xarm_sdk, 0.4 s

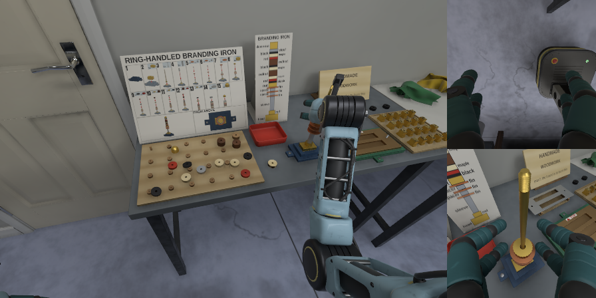R 571 -408 947, 72 -43 -55, -51 -86 0, 39, tips 19 -27 131, 19 28 131, -19 28 131, -19 -28 131. L 250 370 788, 0 0 -100, 0 -100 0, 112, tips 19 66 131, 19 -66 131, -19 -66 131, -19 66 131. Base. Head -12 45. Camera 131 -16 1302, 69 -15 -71, -21 -98 0
right.set_servo_cartesian([570.9, -407.7, 947.2, 179.5, -56.6, -30.1])
right.set_gripper_position(297)
right.move_thumb(18.6, -27.2, 131.1)
right.move_index(18.6, 28.0, 131.2)
right.move_middle(-18.6, 27.7, 131.1)
right.move_ring(-18.6, -27.6, 131.1)
left.set_servo_cartesian([250.3, 370.0, 788.4, 179.8, 0.1, 0.0])
left.set_gripper_position(850)
left.move_thumb(18.6, 66.1, 131.0)
left.move_index(18.6, -66.1, 131.0)
left.move_middle(-18.6, -66.1, 131.0)
left.move_ring(-18.6, 66.1, 131.0)
base.move(0.0, 0.0, 0.0)
head.move(-11.9, 44.9)

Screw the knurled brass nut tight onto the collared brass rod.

right.set_servo_cartesian([570.2, -403.9, 950.1, 180.1, -57.5, 29.3])
right.set_gripper_position(298)
right.move_index(18.6, 28.5, 131.2)
right.move_middle(-18.6, 27.5, 131.0)
right.move_ring(-18.6, -27.8, 131.6)
left.set_servo_cartesian([250.7, 369.7, 788.5, 179.9, 0.1, 0.0])
base.move(0.0, 0.1, 0.0)
